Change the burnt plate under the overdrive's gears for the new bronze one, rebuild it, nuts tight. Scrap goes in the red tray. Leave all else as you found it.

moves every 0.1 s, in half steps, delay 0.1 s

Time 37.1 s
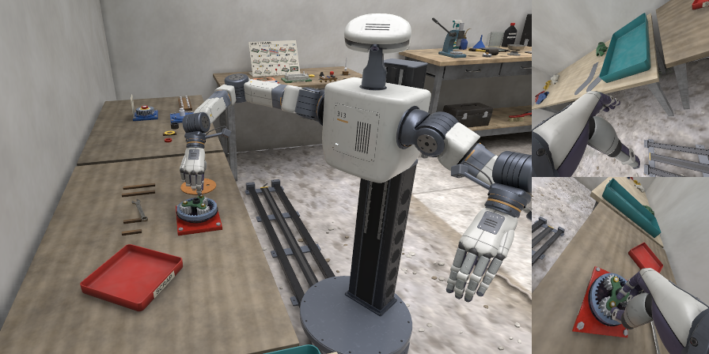C526 R443654542500600500492500400008t515530624i515562625m506544574r490540566l478539559e470594642 L597631405500600500572500569096t515512623i521394624m504394625r487393622l472396602e674628455

hold
hold
R500500500e500510500 Le500500500
Re500510500
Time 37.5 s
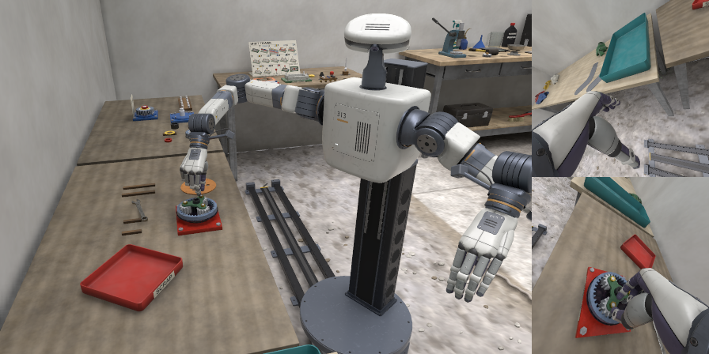C526 R443655542500600499482499402008t515530624i515562625m506544574r490540566l478539559e471594643 L597631405500600500572500569096t515512623i521394624m504394625r487393622l472396602e674628455

hold
R498498500
Re500510500 Le498500500
hold
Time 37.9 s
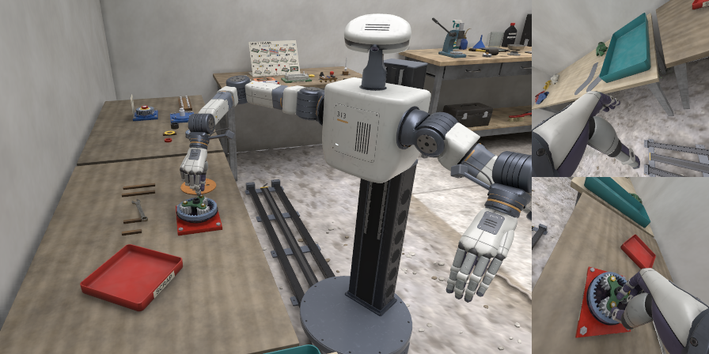C526 R443655542500600500482500402008t515530624i515562625m506544574r490540566l478539559e471596643 L597631405500600500572500569096t515512623i521394624m504394625r487393622l472396602e674628455

hold
hold
Re502510500 Le498500500
hold
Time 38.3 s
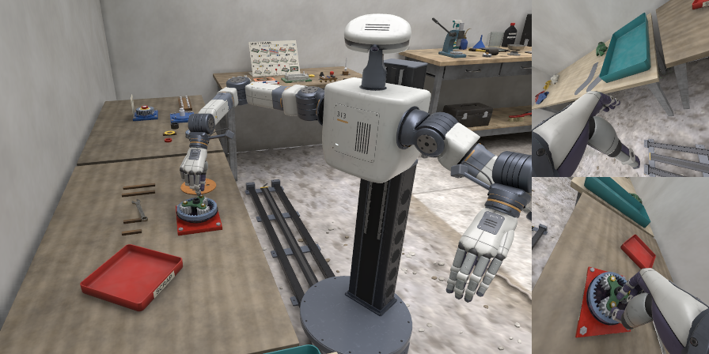C526 R443655542500600500482500402008t515530624i515562625m506544574r490540566l478539559e472597643 L597631405500600500572500569096t515512623i521394624m504394625r487393622l472396602e674628455

hold
Re502512500 Le500500500
hold
hold
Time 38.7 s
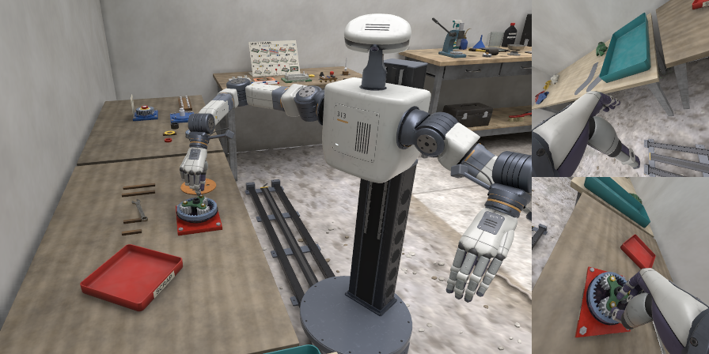C526 R443654542500600499482499402008t515530624i515562625m506544574r490540566l478539559e472599643 L597631405500600500572500569096t515512623i521394624m504394625r487393622l472396602e673629455

Re502514500 Le500500500
hold
Re504520501
hold
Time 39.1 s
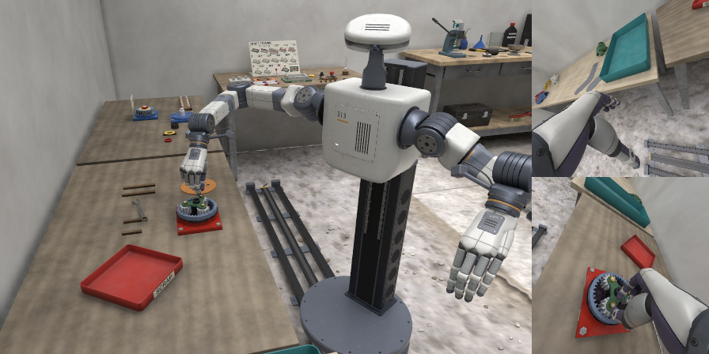C526 R443655542500600500482500402008t515530624i515562625m506544574r490540566l478539559e472601643 L597631405500600500572500569096t515512623i521394624m504394625r487393622l472396602e673629455

Re502522498
Re502524498
Re504534499
Re506540499
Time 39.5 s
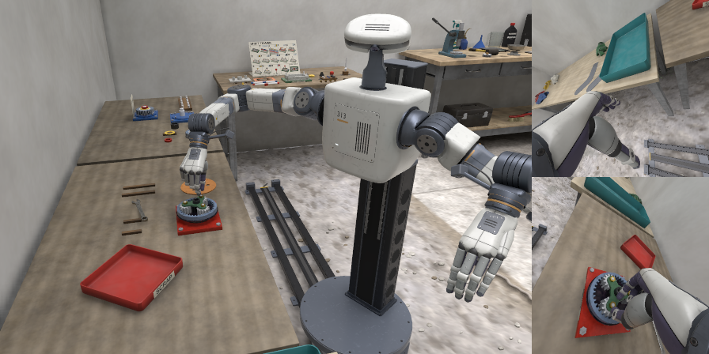C526 R443655542500600500482500402008t515530624i515562625m506544574r490540566l478539559e472605643 L597631405500600500572500569096t515512623i521394624m504394625r487393622l472396602e673629455

Re507550495
Re508560489
Re511572486
Re514580480
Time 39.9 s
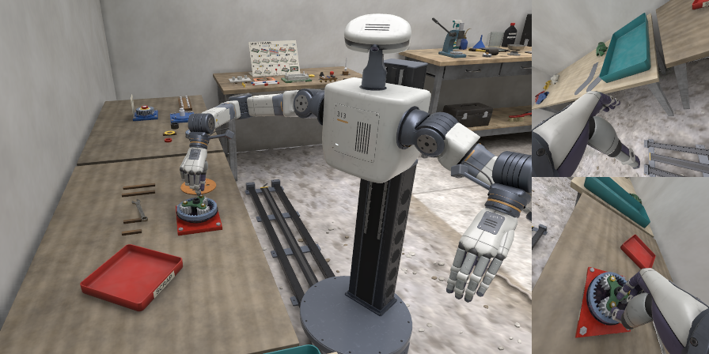C526 R443654542500600499482499402008t515530624i515562625m506544574r490540566l478539559e474614642 L597631405500600500572500569096t515512623i521394624m504394625r487393622l472396602e673629455

Re515584472
R500502500502506500500e518580469
R500504498502514500500e523592459
R500506498500520500500e538624429
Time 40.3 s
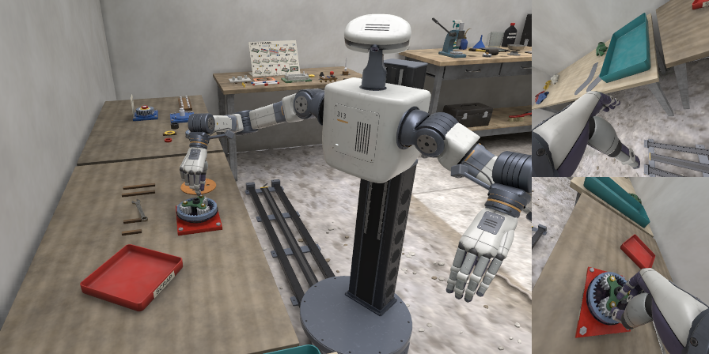C526 R443655542500600500481500402008t515530624i515562625m506544574r490540566l478539559e477630638 L597631405500600500572500569096t515512623i521394624m504394625r487393622l472396602e673629455

R500508498500522500500e545628414
R502506500500518500500e533584435
hold
hold
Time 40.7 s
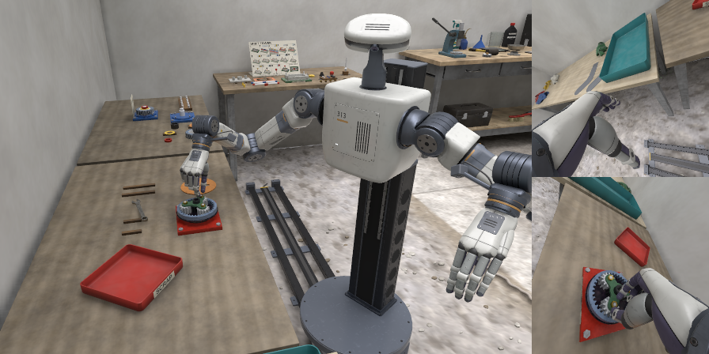C526 R443656542500600499467499405008t515530624i515562625m506544574r490540566l478539559e484652624 L597631404500600500572500569096t515512623i521394624m504394625r487393622l472396602e673628455

hold
hold
Rt500503501i500497501
hold
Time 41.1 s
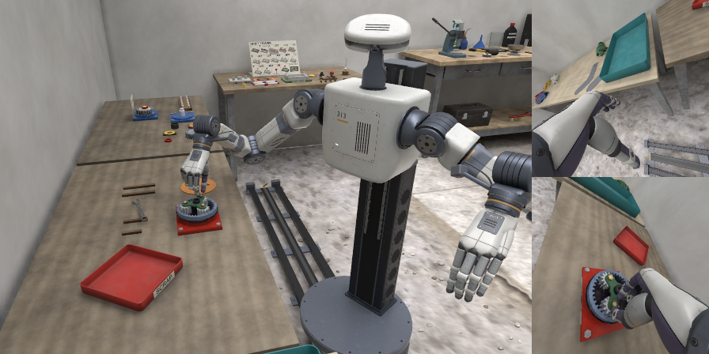C526 R443656542500600500466500406007t515530624i515562625m506544574r490540566l478539559e484652624 L597631405500600500572500569096t515512623i521394624m504394625r487393622l472396602e673629455

R500502500t500504500i501496500
R500506500t500504500i501497500
R500508500t500506498i501494498m500500499r500500499
R500508500502496500500t500503500i500498500m500500501r499500500
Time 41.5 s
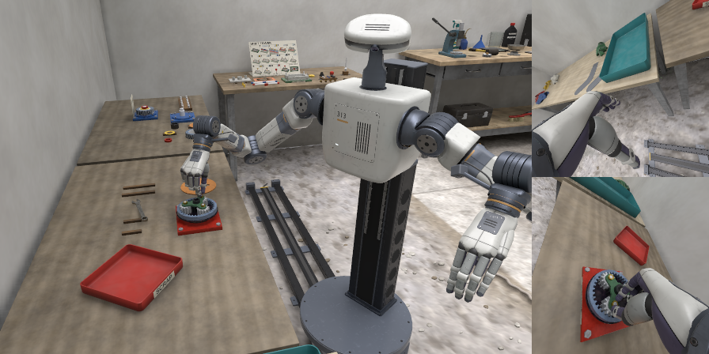C526 R443657542500600500467500406001t515535625i516558626m506544574r490540566l478539559e485652624 L597631405500600500572500569096t515512623i521394624m504394625r487393622l472396602e673629455

R498506498502476500500t500504499i500496499m500500499
R498506498500448500500t500507498i501493498m500500497r500501498l501501498
R498506498500414500500r500500497e466476484
R500506498500388500500t500506498i501494498m500500497l501501497
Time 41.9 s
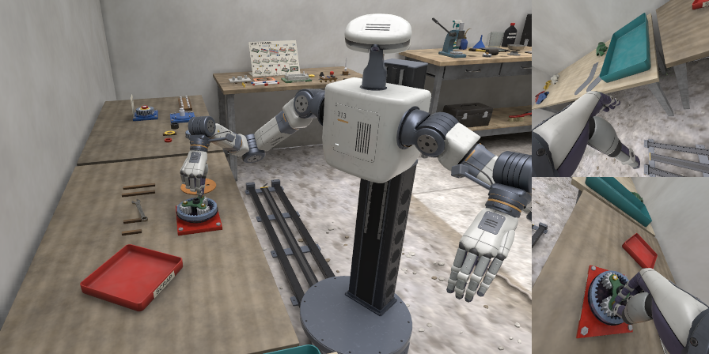C526 R443657541500600500489500401000t515540623i517553624m506544572r490541565l479539558e483651624 L597631405500600500572500569096t515512623i521394624m504394625r487393622l472396602e673629455

R500506498500372500500t500505498i501495498m500500497r500500497e435446463
R500506498500370498500m500500497r500500497l500500498e424416469
R500506500500370498500m500500497l500500498e421398466
R500506500500372498500m500500497r500500497l500501498e429402453
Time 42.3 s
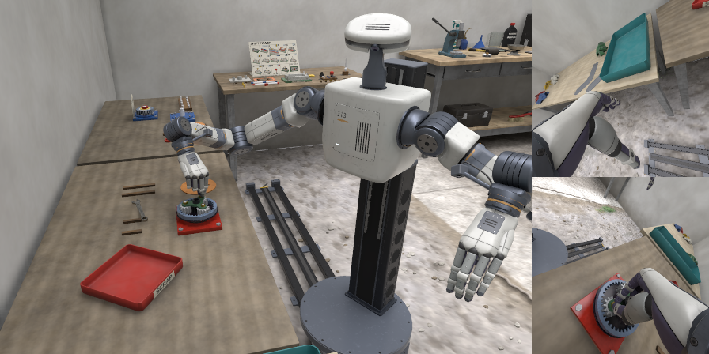C526 R444657541499600500567501426000t516540623i517551624m506544568r490540561l479540555e471640618 L597631405500600500572500569096t515512623i521394624m504394625r487393622l472396602e673628455

R500506500500372498500t500507498m500500497l501501498e439412439
R500506500500374498500i501495498m500500497r500501497l500501498e452422435
R500506500500388500500m500500497l500501498e461420445
R500506500500404500500m500501498r500501498e469414456
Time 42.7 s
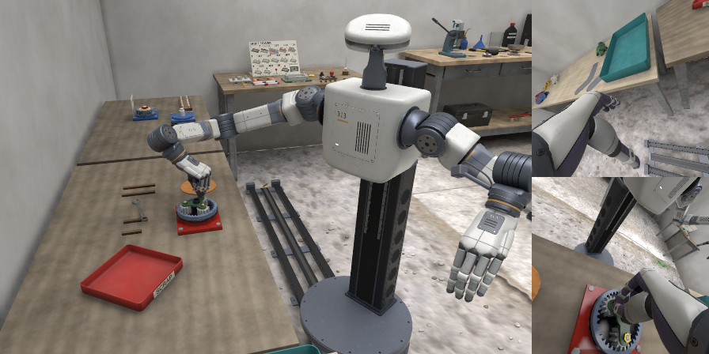C526 R444657541500600500600500501000t516540623i517552624m506544565r490541558l478541552e459622607 L597631405500600500572500569096t515512623i521394624m504394625r487393622l472396602e673629455

R498506502500416498500e476414463
R498506502500410498500e481414458
R498506502500398500500r500501499e485418455
R498506502500386500500e491426460
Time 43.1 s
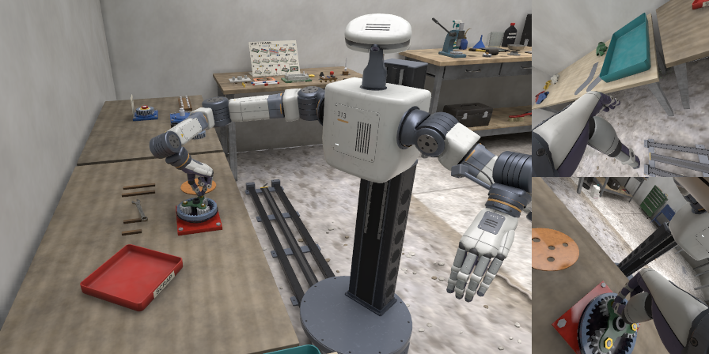C526 R444657542500600499581501559000t516541623i517552624m506545563r490541557l478541551e453605599 L597631405500600500572500569096t515512623i521394624m504394625r487393622l472396602e673629455

R498506500502378500500r500501499e496424465 Le502502500
R498506500502374500500r499501499e501410468
R496506499502370500500t500505498e507406485
R496506501500368500500m500500499
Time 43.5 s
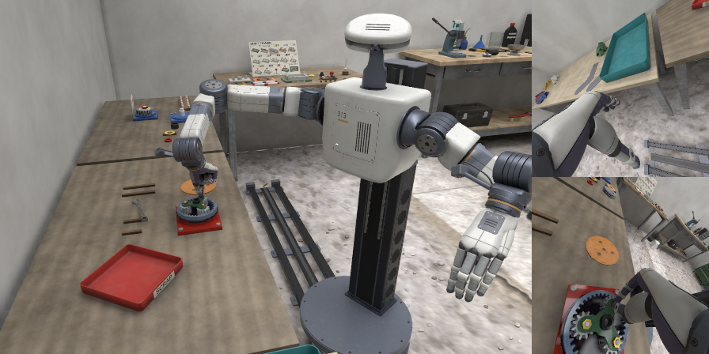C526 R444657542499600500512500599000t515541623i517553624m506545563r490543556l478542551e452589593 L597631405500600500572500569096t515512623i521394624m504394625r487393622l472396602e674628455

R496506501500370498500e508466536
R496506499500372498500
R496506499502370500500
R498506498500370500500e515516600
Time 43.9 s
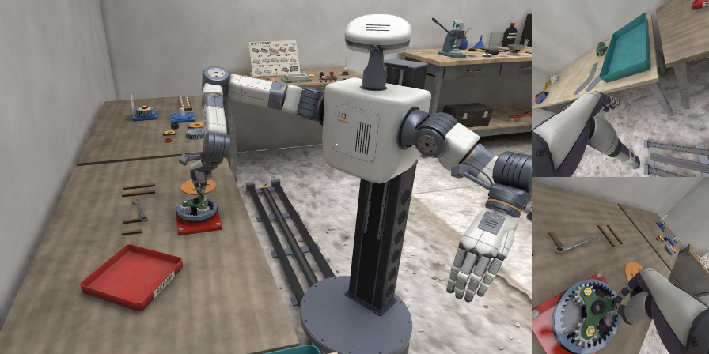C526 R443657542500600500431501573000t515541623i517552624m506545562r489543556l478542551e454580598 L597631405500600500572500569096t515512623i521394624m504394625r487393622l472396602e674629455

R498506498500370500500e524538620
R498506498500370500500
R500506498500372500500
R502506498500380500500
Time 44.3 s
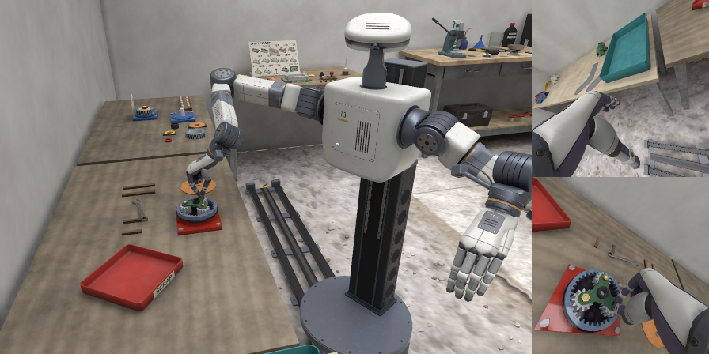C526 R443657542500600500400500494000t515540623i517552624m506545562r489543556l478542551e459585620 L597631405500600500572500569096t515512623i521394624m504394625r487393622l472396602e674628456

R502506498498388500500
R502506500498398500500
R502506500498412500500
R502506500498424500500
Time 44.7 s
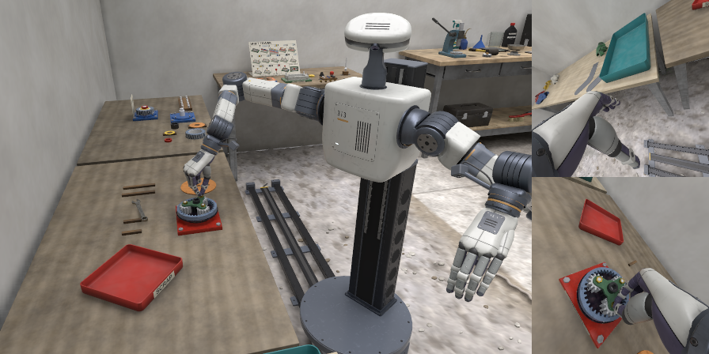C526 R443657542500600500429500429000t515540623i517552624m506545562r489543556l478542551e468592639 L597631405500600500572500569096t515512623i521394624m504394625r487393622l472396602e674628456

R502506500498450500500
R500506502500476500500
hold
R500506500500498500500
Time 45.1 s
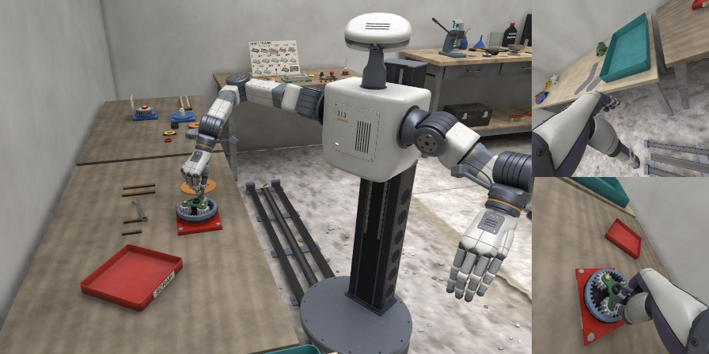C526 R443657541500600500453500412000t515540623i517552624m506545562r489543556l478542551e471594643 L597631405500600500572500569096t515512623i521394624m504394625r487393622l472396602e674628456

hold
hold
R502502502i500495498m500500501
R502498502502504500500t501501500i499500500m500499503r500499502l500500501
R500496502502524500500t501494501i499507501m500499507r501498507l501498505
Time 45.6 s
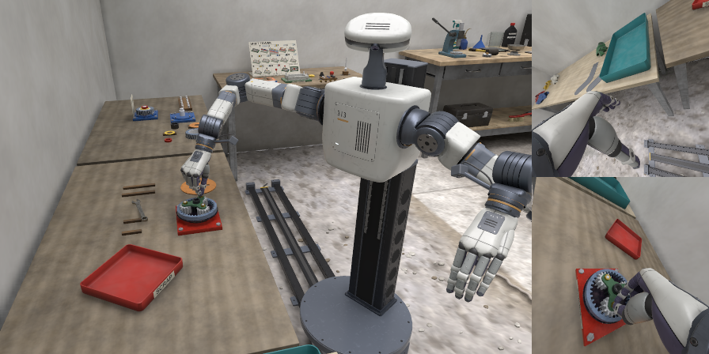C526 R443657541500600499453499411000t515540623i517552624m506545563r489543556l478542551e471594643 L597631405500600500572500569096t515512623i521394624m504394625r487393622l472396602e674628456

R500496500500550500500t500490501i499510501r501498506l501498507
R502496500500574500500i499509501m500500504e479498478
R502496498500590500500m500500502r500500502l500499504
R500496498500602500500t500498501m500500502r500500502l500500502
